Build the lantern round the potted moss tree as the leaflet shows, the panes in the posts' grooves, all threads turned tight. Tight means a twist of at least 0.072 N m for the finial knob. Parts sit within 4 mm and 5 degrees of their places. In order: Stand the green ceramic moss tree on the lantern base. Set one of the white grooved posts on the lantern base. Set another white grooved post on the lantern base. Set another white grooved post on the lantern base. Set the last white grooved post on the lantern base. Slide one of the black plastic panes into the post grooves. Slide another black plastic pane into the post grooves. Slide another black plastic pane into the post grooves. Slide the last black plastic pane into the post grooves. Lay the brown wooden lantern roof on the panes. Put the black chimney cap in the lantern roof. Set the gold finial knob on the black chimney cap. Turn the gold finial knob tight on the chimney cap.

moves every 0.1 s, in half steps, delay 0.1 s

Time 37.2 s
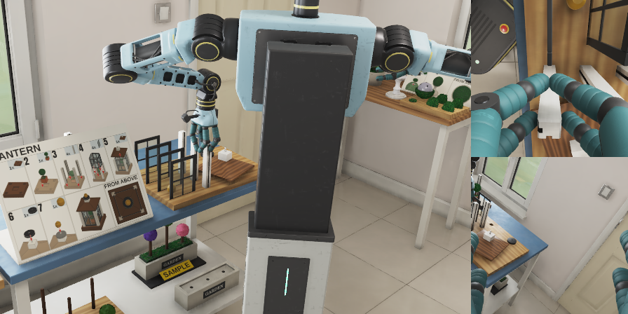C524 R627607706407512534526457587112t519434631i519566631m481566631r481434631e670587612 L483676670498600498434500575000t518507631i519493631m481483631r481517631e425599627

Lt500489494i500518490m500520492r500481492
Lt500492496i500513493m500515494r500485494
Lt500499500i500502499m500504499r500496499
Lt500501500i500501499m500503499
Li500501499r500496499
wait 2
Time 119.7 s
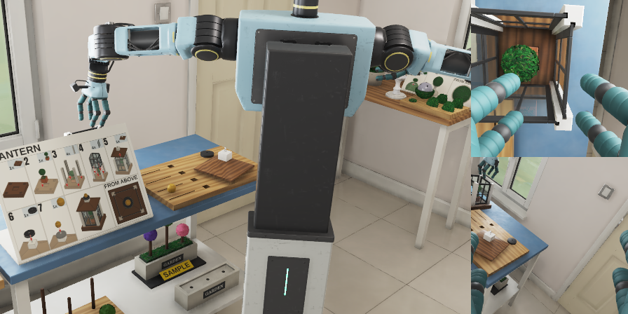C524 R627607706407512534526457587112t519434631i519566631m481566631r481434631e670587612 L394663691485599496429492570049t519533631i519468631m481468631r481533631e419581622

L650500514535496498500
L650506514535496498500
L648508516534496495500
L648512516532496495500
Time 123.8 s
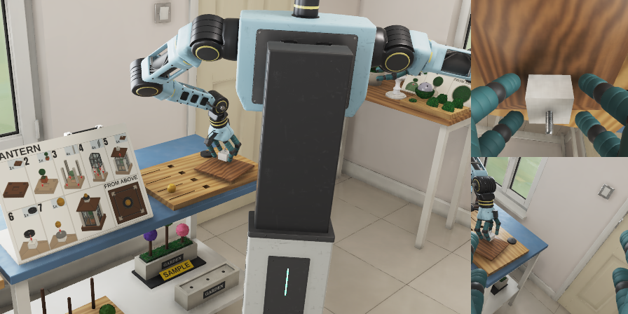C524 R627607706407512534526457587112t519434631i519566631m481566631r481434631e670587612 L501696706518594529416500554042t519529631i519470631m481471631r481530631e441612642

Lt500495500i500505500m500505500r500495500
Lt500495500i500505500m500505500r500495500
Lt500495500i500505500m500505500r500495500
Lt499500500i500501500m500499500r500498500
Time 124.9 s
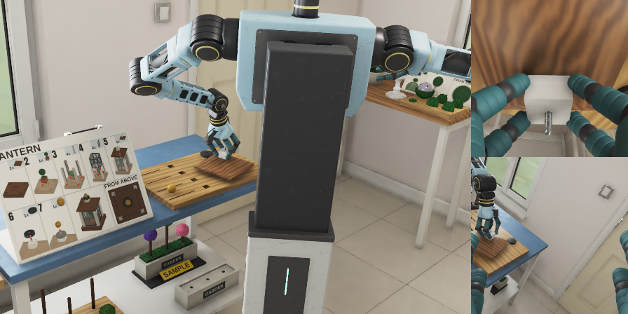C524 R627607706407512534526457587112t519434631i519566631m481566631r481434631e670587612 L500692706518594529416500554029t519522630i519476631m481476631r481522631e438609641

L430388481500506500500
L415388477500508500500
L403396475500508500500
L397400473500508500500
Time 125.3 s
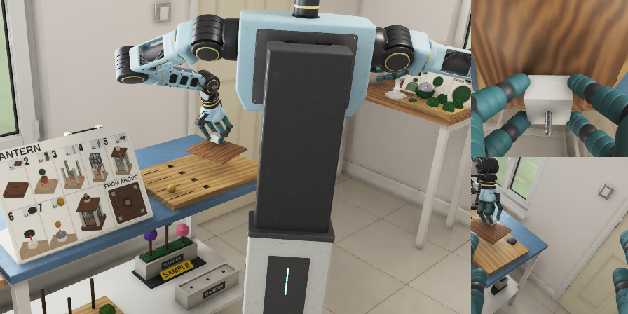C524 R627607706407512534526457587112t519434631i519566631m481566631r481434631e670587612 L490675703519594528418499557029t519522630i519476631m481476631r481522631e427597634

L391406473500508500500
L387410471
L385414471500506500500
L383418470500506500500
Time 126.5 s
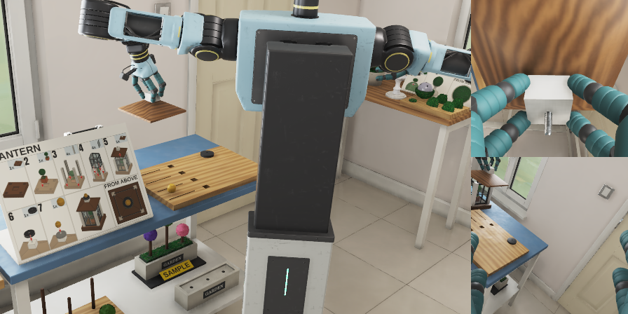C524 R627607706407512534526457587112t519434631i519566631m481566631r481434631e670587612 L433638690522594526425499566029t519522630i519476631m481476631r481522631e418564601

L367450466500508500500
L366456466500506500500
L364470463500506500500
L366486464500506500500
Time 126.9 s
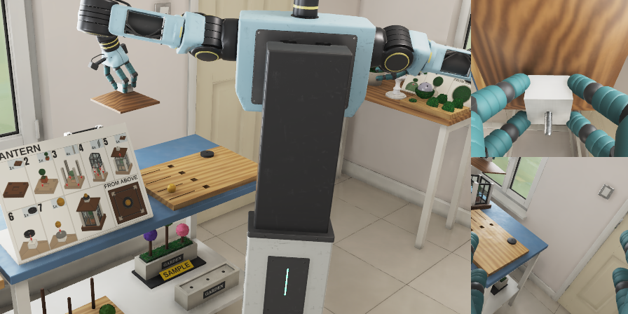C524 R627607706407512534526457587112t519434631i519566631m481566631r481434631e670587612 L412630685524594525428500569029t519522630i519476631m481476631r481522631e418562598

L384524468499506502500
L408562477499506502500
L442596485499506502500
L471612492499506502500
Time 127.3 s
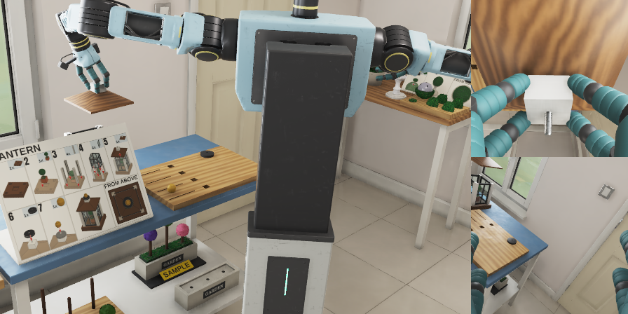C524 R627607706407513534526457587112t519434631i519566631m481566631r481434631e670587612 L394634680525594524430500572029t519522630i519476631m481476631r481522631e417566603

L489604494
L499584496
L502552494
L502526494501500503500
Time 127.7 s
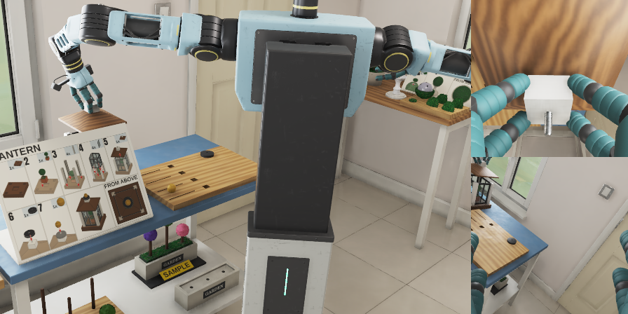C524 R627607706407513534526457587112t519434631i519566631m481566631r481434631e670587612 L391651680526594523432501574029t519522630i519476631m481476631r481522631e417571608

hold
hold
hold
L503496499
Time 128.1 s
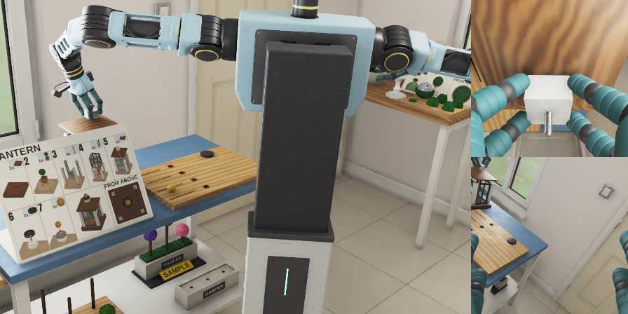C524 R627607706407513534526457587112t519434631i519566631m481566631r481434631e670587612 L391653679525594524432500574029t519522630i519476631m481476631r481522631e417571608

hold
L503498499500502500500
L503502497t500481493i500532485m500532485
L503506497
L503508497
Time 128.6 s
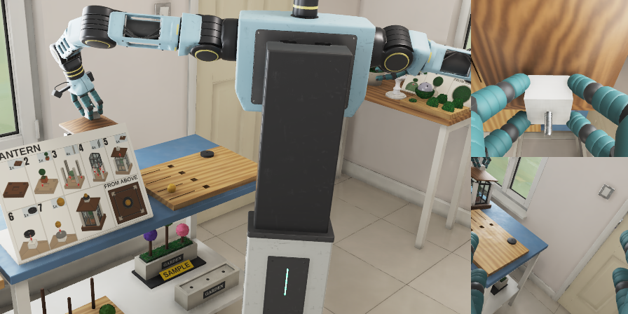C524 R627607706407513534526457587112t519434631i519566631m481566631r481434631e670587612 L391654679525594523433500574029t519522630i519476631m481476631r481522631e417571608

L501510498
L501512498
L501512498
L501512496
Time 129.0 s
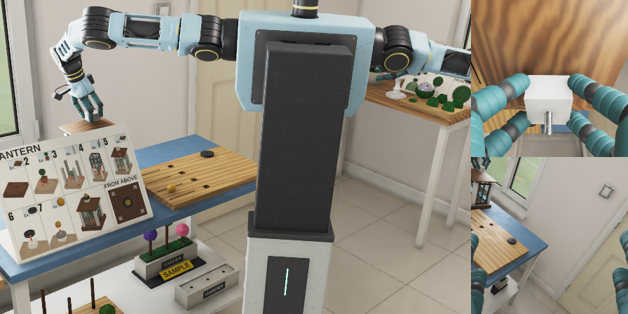C524 R627607706407513534526457587112t519434631i519566631m481566631r481434631e670587612 L391656679525594523433500574029t519522630i519476631m481476631r481522631e417572609

L501512496
L501512496
L501510498
L501506498
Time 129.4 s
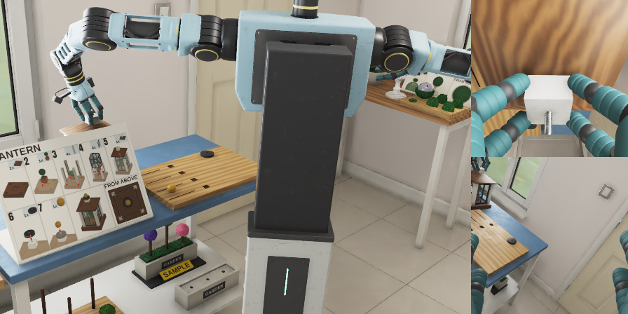C524 R627607706407513534526457587112t519434631i519566631m481566631r481434631e670587612 L391658679525594523433500574029t519522630i519476631m481476631r481522631e417573610

hold
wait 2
L503500497t500490497i500517494m500517494r500484495
Lt500499500i500499500m500501500r500501500
Lt500502500i500498500m500498500r500502500
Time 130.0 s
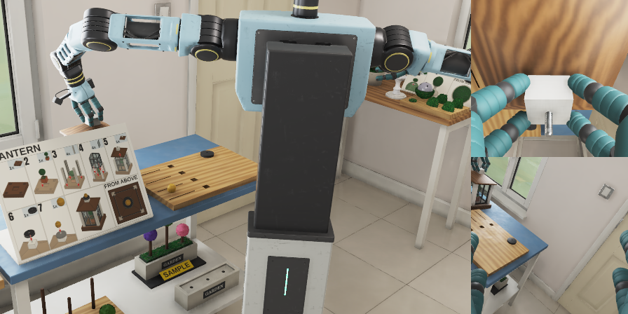C524 R627607706407512534526457587112t519434631i519566631m481566631r481434631e670587612 L391659679525594523433500574031t519523630i519476631m481476631r481523631e417573610

L501500498t500504500i500496500m500496500r500504500
Lt500508500i500493500m500493500r500507500
Lt500508500i500493500m500493500r500508500
Li500495500m500495500r500506500
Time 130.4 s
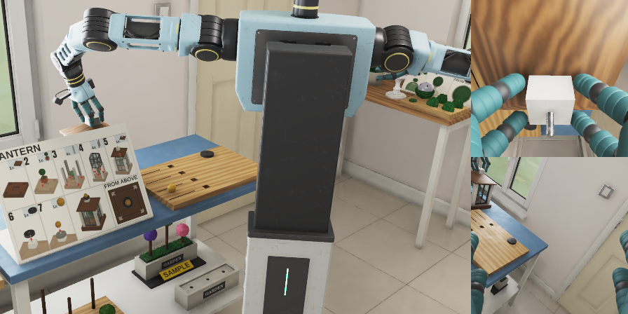C524 R627607706407512534526457587112t519434631i519566631m481566631r481434631e670587612 L391659679525594523433500574044t519530631i519470631m481470631r481529631e417573610

Lt500502500i500498500m500498500r500503500
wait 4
L503500497
hold
L503498497
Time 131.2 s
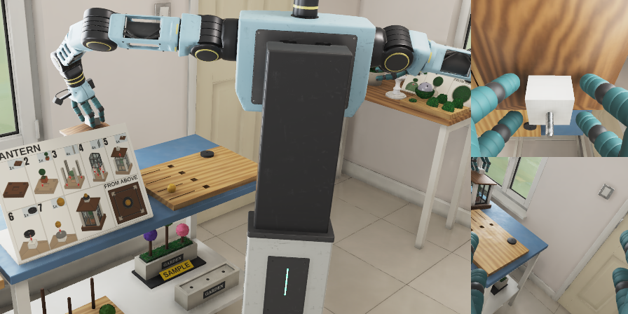C524 R627607706407512534526457587112t519434631i519566631m481566631r481434631e670587612 L392659679525594523433500574048t519532631i519468631m481468631r481532631e417573610

hold
hold
hold
L501474498
L506448500499502502500t500502500i500498500m500498500r500502500
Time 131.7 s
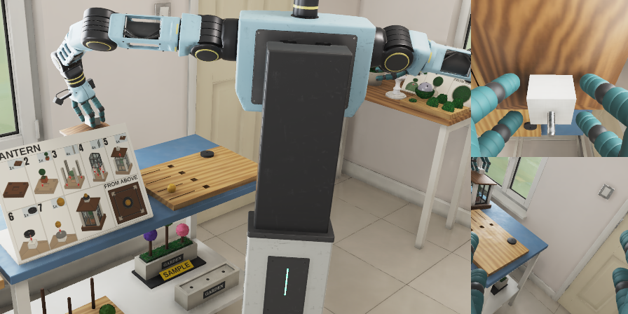C524 R627607706407512534526457587112t519434631i519566631m481566631r481434631e670587612 L392658679525594523433500574048t519532631i519468631m481468631r481532631e417573610

L525424513500506506500
L551418529502512511500
L581434547506516519500e500484477
L605456562508520524500e501494485
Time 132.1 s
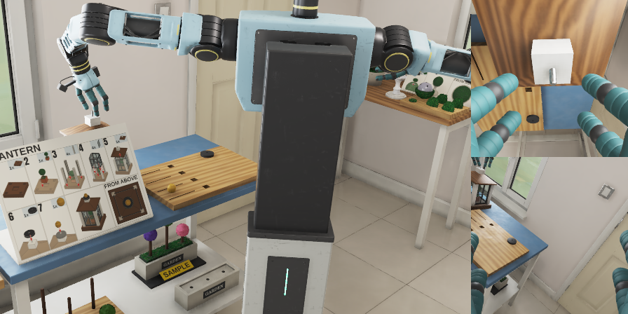C524 R627607706407512534526457587112t519434631i519566631m481566631r481434631e670587612 L398647683521595523437495577051t519534631i519467631m481467631r481534631e417568605

L619478571512520532500e500502500
L624492573513520535500e499508519
L626500574514522537500
L628504575515522535500
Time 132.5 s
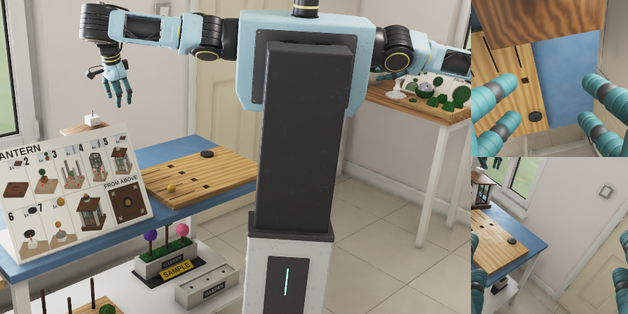C524 R627607706407512534526457587112t519434631i519566631m481566631r481434631e670587612 L417645695506596526448480583051t519534631i519466631m481466631r481534631e417569607

L628508576511522534500
L626512576506522530500
L625514578498522523500
L623518577492522516500
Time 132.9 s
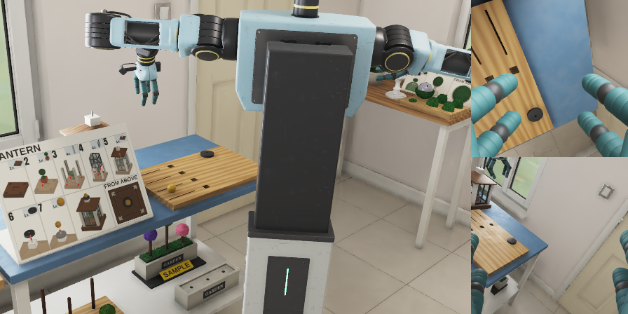C524 R627607706407512534526457587112t519434631i519566631m481566631r481434631e670587612 L437646708493595530464470588051t519534631i519466631m481466631r481534631e418578620

L623520577486524510500
L622524574482524504500
L622526574475526497500
L622530574472526494500
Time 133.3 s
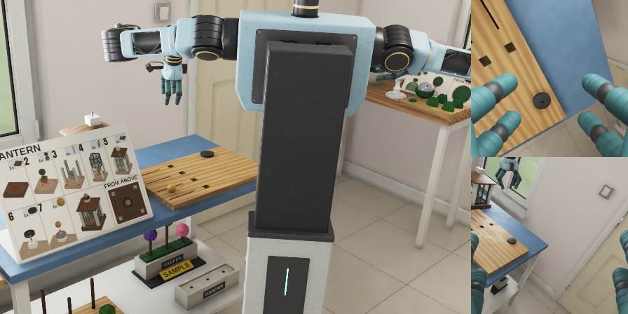C524 R627607706407513534526457587112t519434631i519566631m481566631r481434631e670587612 L456650720493597521477478595051t519534631i519466631m481466631r481534631e427590640

L620536574471526492500
L618542573473526492500
L611550568477526494500
L601556560482524496500
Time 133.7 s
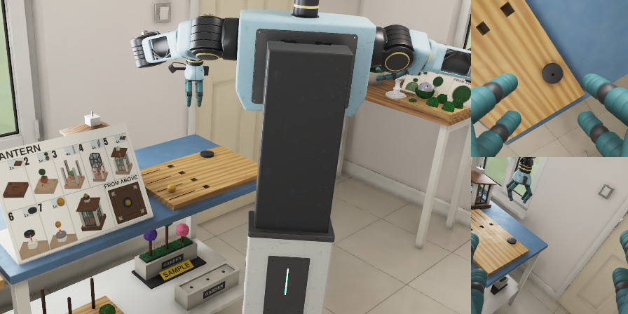C524 R627607706407513534526457587112t519434631i519566631m481566631r481434631e670586612 L475657733499600505490495599051t519534631i519466631m481466631r481534631e447596659

L574560542488520498500
L544556525496514501500
L518542509499508502500
hold
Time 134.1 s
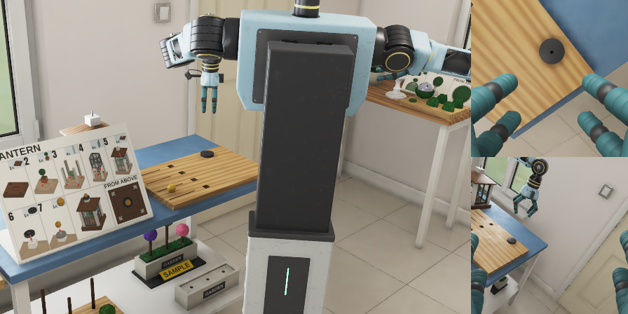C524 R628607706407512534526457587112t519434631i519566631m481566631r481434631e670586612 L486666739500600499500501600051t519534631i519466631m481466631r481534631e462598666

hold
hold
hold
hold
hold
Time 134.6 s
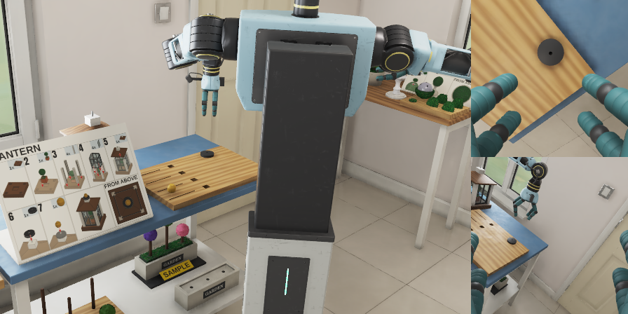C524 R627607706407512534526457587112t519434631i519566631m481566631r481434631e670586612 L485667739499600500500500600051t519534631i519466631m481466631r481534631e462599666

hold
L495498496
hold
hold
hold
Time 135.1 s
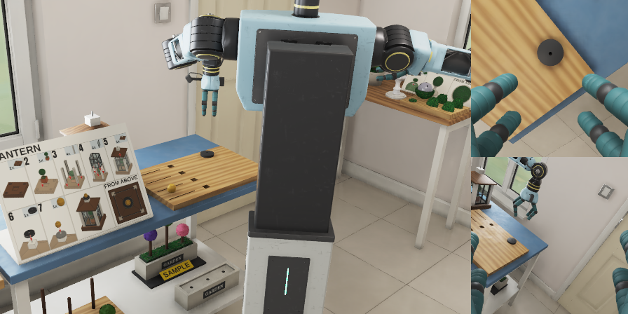C524 R627607706407512534526457587112t519434631i519566631m481566631r481434631e670586612 L485667739499600500500500600051t519534631i519466631m481466631r481534631e462599666

L499500497
R497506497e499512504 L499508497e505504504
R497518497e499526504 L499520497e505518504
R497536497e499542504 L497536497e505534504
R499552497e499554504 L497552497e508548503
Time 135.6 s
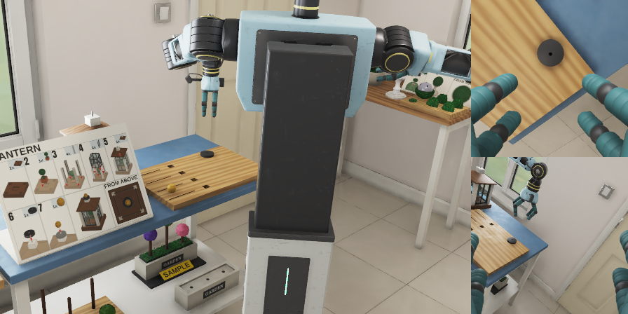C524 R627609706407512534526457587112t519434631i519566631m481566631r481434631e670589612 L485669739499600500500500600051t519534631i519466631m481466631r481534631e462601666

R499560497e498558506 L498560499e509554503
R499562497e499562504 L499564497e509558503
R497558497e499560504 L499558497e508558503
R497556497e499560504 L499556497e506556502
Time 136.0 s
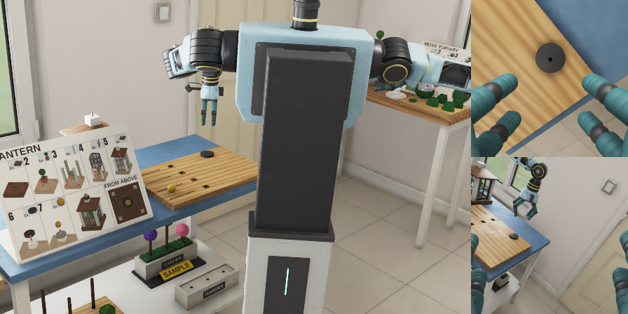C524 R627618706407512534526457587112t519434631i519566631m481566631r481434631e670598612 L485679739499600500500500600051t519534631i519466631m481466631r481534631e463610666

R497552497e499560504 L499552497e504556501
R499554497e499562504 L499556497e506556502
R499552497e499560504 L499554497e504556501
R499556497e499560504 L499556497e506556502
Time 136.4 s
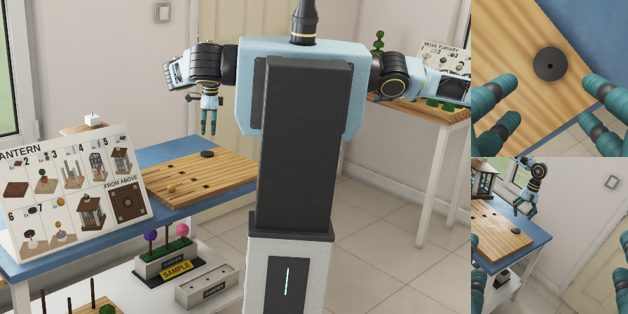C524 R627627706407512534526457587112t519434631i519566631m481566631r481434631e670607612 L485688739499600500500500600051t519534631i519466631m481466631r481534631e463619667

R497554497e499558502 L499554497e504556501
R497552497e499560502 L499552497e504556501
R497544497e499556502 L499544497e499552502
R497530497e499544502 L497530497e499540502
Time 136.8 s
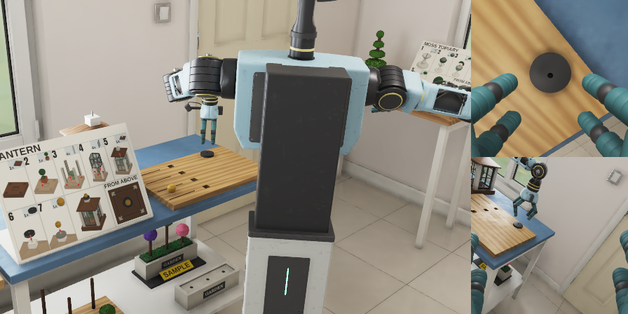C524 R627636706407512534526457587112t519434631i519566631m481566631r481434631e670616612 L485697739499600500500500600051t519534631i519466631m481466631r481534631e463628667

hold
hold
hold
R499500497
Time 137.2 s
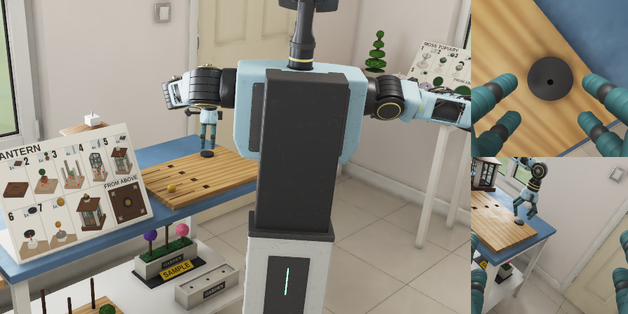C524 R627639706407512534526457587112t519434631i519566631m481566631r481434631e670619612 L485700739499600500500500600051t519534631i519466631m481466631r481534631e462631666

hold
hold
L498522499
L496544499
L496560499500498500500
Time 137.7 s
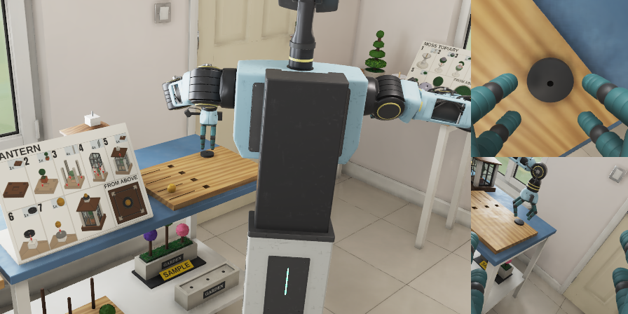C524 R627639706407512534526457587112t519434631i519566631m481566631r481434631e670619612 L485702739500600500500500600051t519534631i519466631m481466631r481534631e464631667

L499560497
L499542497
hold
hold
